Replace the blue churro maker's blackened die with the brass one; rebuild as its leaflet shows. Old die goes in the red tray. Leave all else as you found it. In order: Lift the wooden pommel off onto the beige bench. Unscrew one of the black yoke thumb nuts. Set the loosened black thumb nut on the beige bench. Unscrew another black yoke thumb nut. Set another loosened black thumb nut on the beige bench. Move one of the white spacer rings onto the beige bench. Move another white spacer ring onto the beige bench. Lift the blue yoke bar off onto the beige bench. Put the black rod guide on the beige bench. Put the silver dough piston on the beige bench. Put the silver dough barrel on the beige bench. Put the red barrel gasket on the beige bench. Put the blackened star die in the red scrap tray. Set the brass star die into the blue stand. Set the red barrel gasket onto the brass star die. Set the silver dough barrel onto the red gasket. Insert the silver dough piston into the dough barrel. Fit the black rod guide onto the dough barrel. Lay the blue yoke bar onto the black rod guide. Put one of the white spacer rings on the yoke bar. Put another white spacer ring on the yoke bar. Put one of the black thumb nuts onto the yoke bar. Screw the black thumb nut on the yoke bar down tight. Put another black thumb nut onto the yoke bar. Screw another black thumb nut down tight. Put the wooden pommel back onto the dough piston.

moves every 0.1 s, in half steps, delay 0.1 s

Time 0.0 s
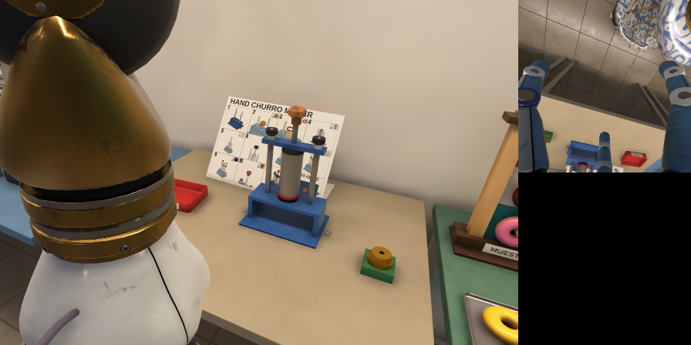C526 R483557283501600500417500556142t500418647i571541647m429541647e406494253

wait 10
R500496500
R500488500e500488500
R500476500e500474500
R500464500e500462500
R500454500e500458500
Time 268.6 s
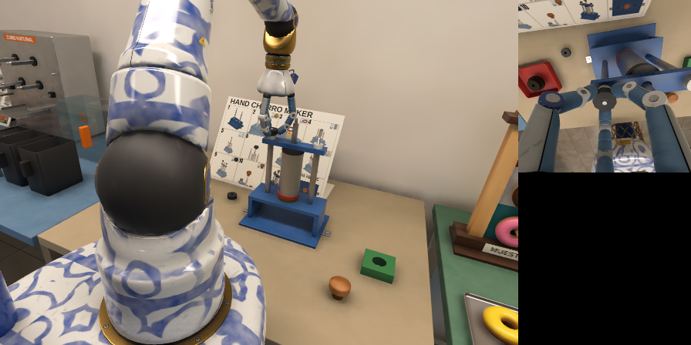C526 R512559444500600501536501407025t500481646i518508647m480513647e478469375

R502498500500546500500t500508496i486499495m510490495
Rt500509496i484499494m510487494
R500500500500502500500t500511495i483498493m511485492
Rm512484492
Ri484499493m511484492
Rt500506497i491499496m508492496
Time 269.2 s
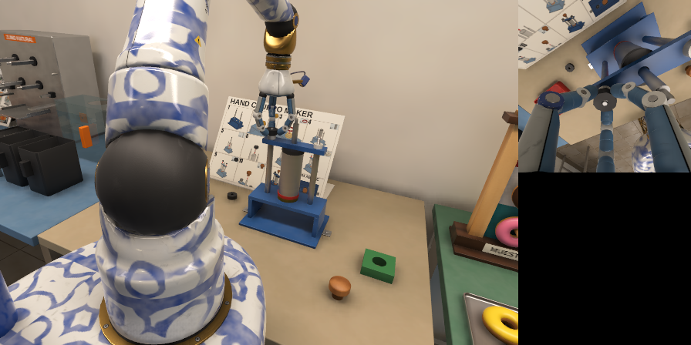C526 R512559444500600501507501400025t500481646i517508646m480515647e476470376

R500498500500504500500t500501500i498500500m501499500
R500498500500492500500t500499500i501500500m500501500
R498500500500458500500t500498500i501501500m499501500
R498500500500424500500t500498500i501501500m499501500
R498500500500404500500t500497500i502501500m498501500
R498498500500398500500t500496500i503501500m497501500
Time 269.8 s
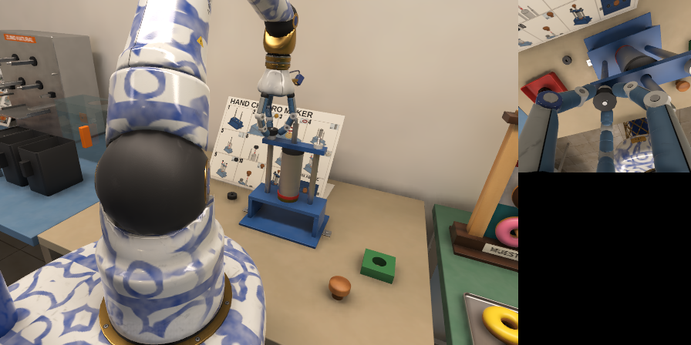C526 R512559444500600501535501406030t500479646i520509647m479516647e477469375

R498500500502394500500i504502500m499500500
R498500500502394500500t500498500i503503500m500498500
R498498500500394500500t500498500m500497499
R498498500500394500500
R498500498500394502500
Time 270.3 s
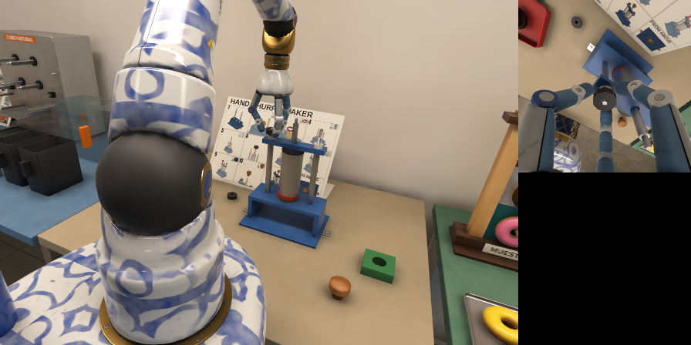C526 R512559444500600501597500477037t500474646i523512647m477515647e482468373

R498500498500394502500i500501500m500499500
R500500498500394500500
R500500498500398500500t500504500i495498499m503497500
R500500498500406500500m504497500
R500500498500426500500t500504500i495497500
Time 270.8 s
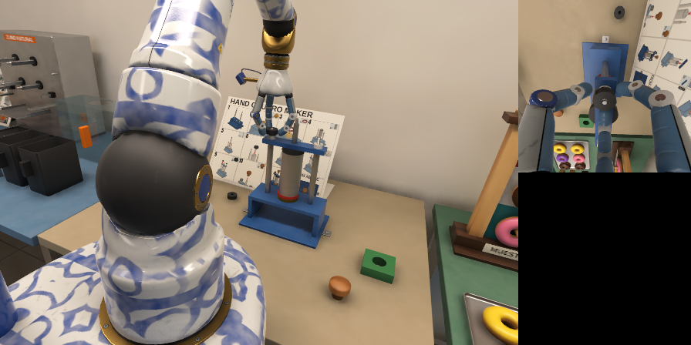C526 R511559444499600500573500568036t500474646i523513647m478513647e487467371

R500500498500460502500t500504500i496498500m500501500
R498500500500488502500t500504500i499500500m500501500
Rt500504501i500500499
Rt500501500i498498499m503499499
R500500500500514500500t500504498i493495497m508496497
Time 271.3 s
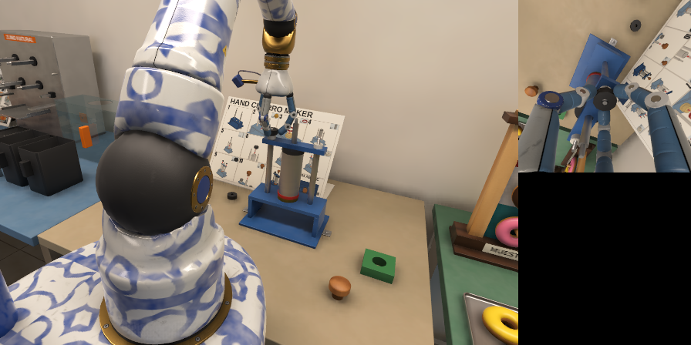C526 R511559443499600500546500589029t500480647i519512647m478512647e489467370

R500500502500546500500t500507496i489493495m512494495
R500500502500576500500
R500498502500594500500i488496496m510493496
R502498502500604500500t500507497i488499496m509490496
R502498500500608500500t500507497i488501496m508487495
